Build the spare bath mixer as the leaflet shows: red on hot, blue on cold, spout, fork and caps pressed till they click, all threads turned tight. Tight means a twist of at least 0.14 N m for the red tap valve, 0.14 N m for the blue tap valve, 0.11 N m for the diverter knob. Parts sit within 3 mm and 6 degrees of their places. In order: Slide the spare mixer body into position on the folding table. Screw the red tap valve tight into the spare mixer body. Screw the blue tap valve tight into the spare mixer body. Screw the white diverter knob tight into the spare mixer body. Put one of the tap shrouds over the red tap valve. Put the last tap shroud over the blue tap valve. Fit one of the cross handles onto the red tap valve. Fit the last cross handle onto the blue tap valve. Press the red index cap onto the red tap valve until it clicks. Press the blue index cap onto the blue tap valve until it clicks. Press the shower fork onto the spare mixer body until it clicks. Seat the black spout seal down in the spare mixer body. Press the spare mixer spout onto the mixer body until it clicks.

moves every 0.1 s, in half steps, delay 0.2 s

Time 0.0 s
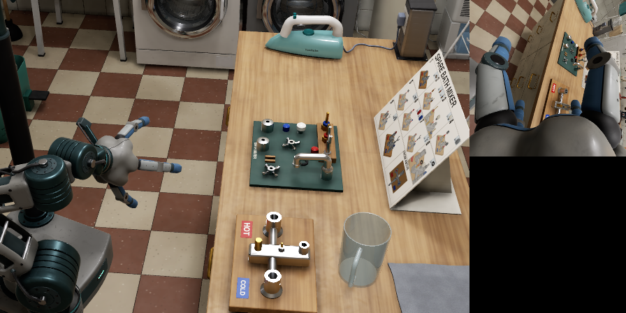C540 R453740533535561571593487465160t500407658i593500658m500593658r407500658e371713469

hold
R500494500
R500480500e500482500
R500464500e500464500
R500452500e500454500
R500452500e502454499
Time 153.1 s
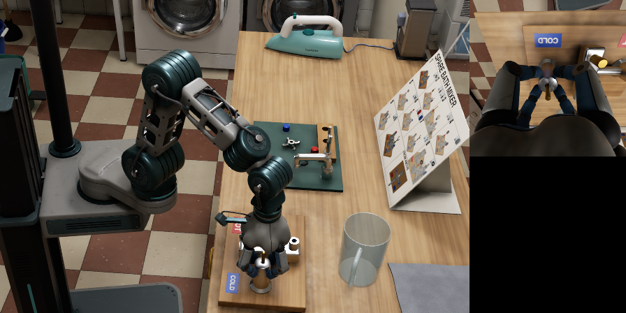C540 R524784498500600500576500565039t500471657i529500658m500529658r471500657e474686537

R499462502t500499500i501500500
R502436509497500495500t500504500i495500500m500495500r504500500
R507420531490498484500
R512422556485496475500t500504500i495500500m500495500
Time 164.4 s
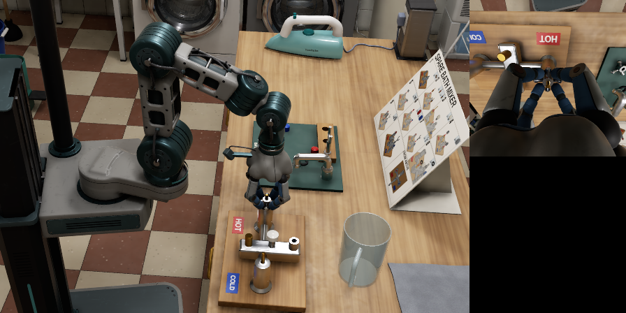C540 R529776545500600500575500566029t500476658i523500657m500524658r476500658e463684561

R504454528499494489500
R509466561496486478500
R512480591497476470500
R517492612497468468500
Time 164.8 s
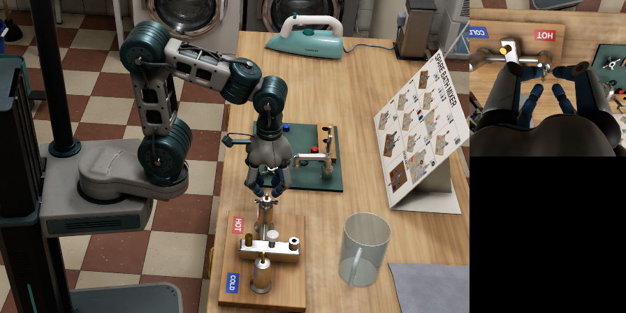C540 R530768551509600499571494570032t500474658i526500657m500526658r474500658e455685564

R519500618499462475500
R518508620501458490500
R514518619501458504500
R512540612500464513500
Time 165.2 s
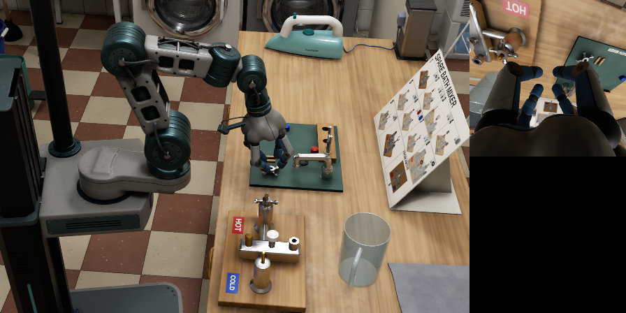C540 R533767576526597503549484586033t500474658i526500657m500526658r474500658e447688567

R512560600501470517500
R509574574502480515500
R506576548502488509500
R501564525501494504500
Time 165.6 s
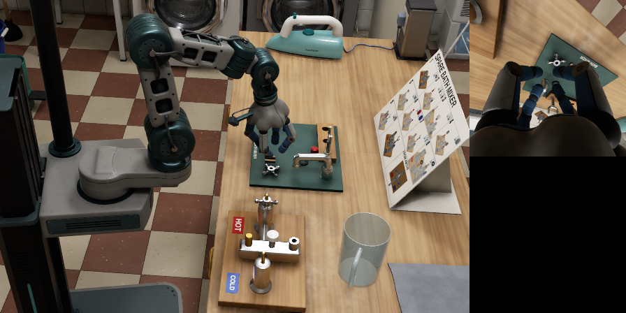C540 R535779597514599507530489595033t500474658i526500657m500526658r474500658e463684573

R501548511
R500526500
hold
R501500498
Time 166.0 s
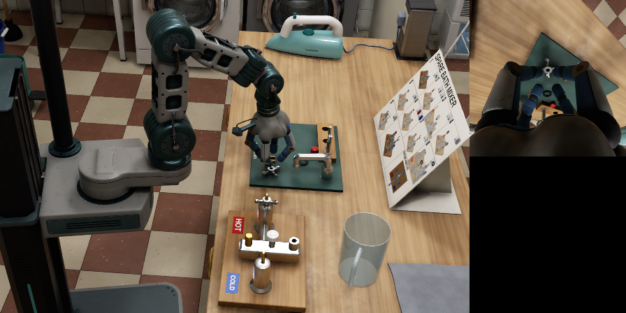C540 R535789601511599508528489596033t500474658i526500657m500526658r474500658e471684576

R500500500
hold
hold
R501516502501508502500t500501500i498500500m500499500r501500500
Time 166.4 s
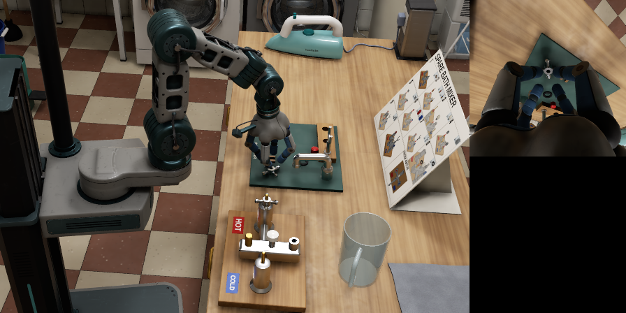C540 R535789601512599508528489595033t500474658i526500657m500526658r474500658e471684576

R503534505501516502500
R503542503502512501500
R502538501r501500500
R501530498
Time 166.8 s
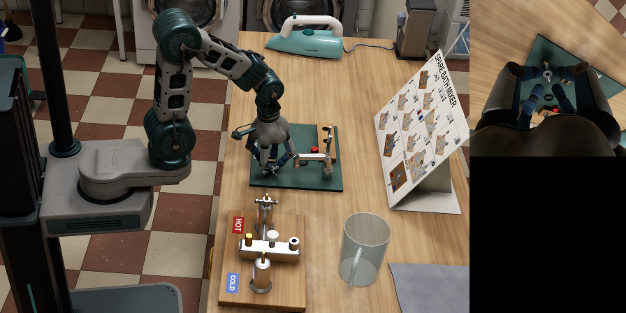C540 R535795602511599508534489593031t500475658i525500657m500525658r474500658e475685578

R500524500
R500514500
R498504499
hold
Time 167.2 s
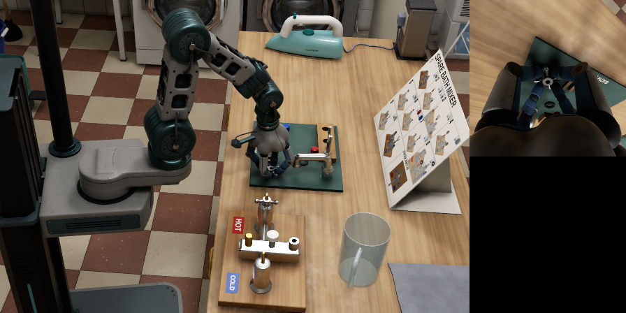C540 R535800601511599508535488593031t500475657i525500657m500525658r475500658e479685580

Rt500505500i495500500m500494500r505500500
hold
Rt500505500i495500500m500494500r505500500
Rt500505500i495500500m500494500r506500500
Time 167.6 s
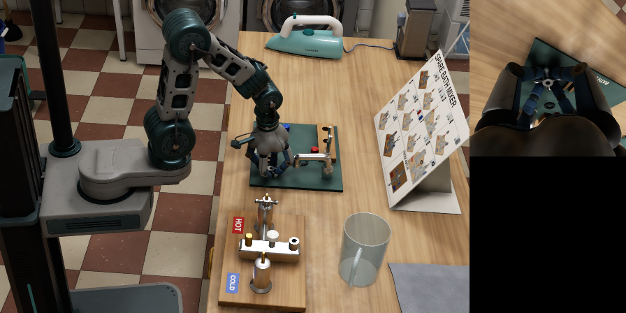C540 R535800601511599508535488593024t500479658i521500657m500521658r478500658e479685580

Rt500505500i495500500m500499499r506500500
Rt500503500i495500500r501500500
Rt500503498i496500498m500493497r505500497
Rt500506496i491500494m500486494r511500494
